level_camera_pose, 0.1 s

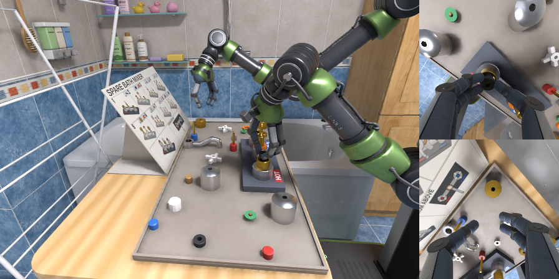R -26 274 922, 0 100 0, 75 0 66, 35, tips 0 -27 145, 12 26 147, -12 26 147. L 135 299 554, 0 100 0, -52 0 85, 17, tips 0 17 145, 12 -17 146, -12 -17 146. Base. Camera 406, -1 43 90, 100 3 0
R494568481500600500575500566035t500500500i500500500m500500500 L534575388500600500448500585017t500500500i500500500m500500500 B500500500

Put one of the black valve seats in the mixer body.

R494569481500600500575500566036 L534577388500600500448500585002t500494498i500506498m500506498
